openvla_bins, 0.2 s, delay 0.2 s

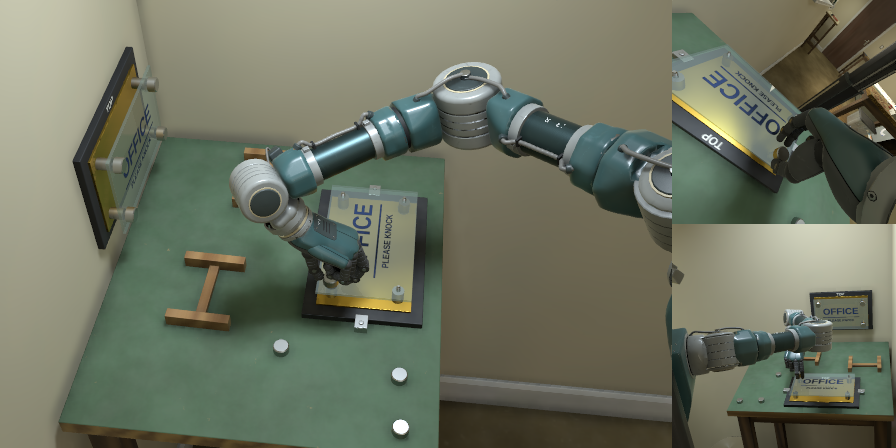R -4 77 1307, -1 69 73, 100 0 1, 27, tips 15 25 125, 23 68 126, 6 67 125, -10 40 65, -22 39 59. Base. Camera 1919, 1 -68 -73

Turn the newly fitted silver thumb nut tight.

128 128 128 128 128 128 67 128 127 128 127 127 128 128 127 128 128 128 129 128 128 128 128 128 128
